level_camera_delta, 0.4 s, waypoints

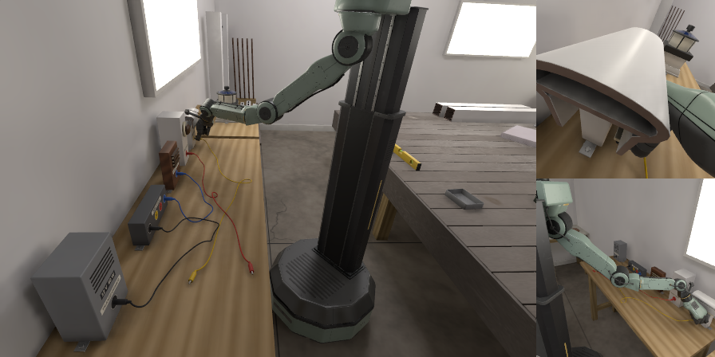R -368 590 1480, -29 96 -2, -7 0 100, 0, tips 23 41 129, 25 66 131, 8 54 75, -13 52 68. Base. Camera 627, 2 49 87, 100 -4 0

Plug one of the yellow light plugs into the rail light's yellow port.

R496499499500500500499t505527484i506476483m500500502r500499501 B500500500
